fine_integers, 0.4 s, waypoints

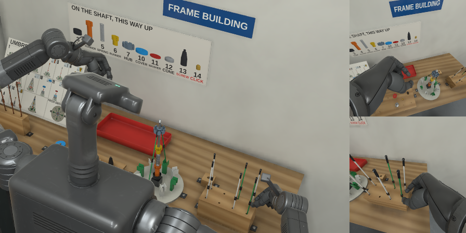R 505 -306 155, 4 59 -81, 99 -11 -3, 6, tips 15 32 125, 15 61 125, 7 43 74, -10 40 66, -22 39 59. L 489 250 441, 4 -50 -86, -100 -8 0, 5, tips 15 -32 124, 16 -61 126, 6 -43 74, -10 -40 66, -21 -39 59. Base. Camera -572 -457 1247, 74 32 -59, 44 -90 6
50458,-30616,15510,-19676,-17498,-6166,557,1502,3162,12483,1547,6106,12505,663,4333,7377,-998,4017,6589,-2162,3922,5948,48885,25007,44115,20086,-18552,5441,509,1476,-3219,12410,1577,-6138,12578,586,-4318,7380,-1022,-3993,6596,-2129,-3949,5928,0,0,0

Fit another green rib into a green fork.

50587,-29176,13796,-19822,-17497,-6195,519,1513,3119,12483,1531,6119,12503,660,4331,7384,-1002,4024,6582,-2143,3931,5952,48891,25012,44099,20078,-18540,5443,525,1474,-3229,12410,1567,-6200,12577,575,-4322,7395,-1027,-3996,6603,-2088,-3951,5934,-1,-3,-1
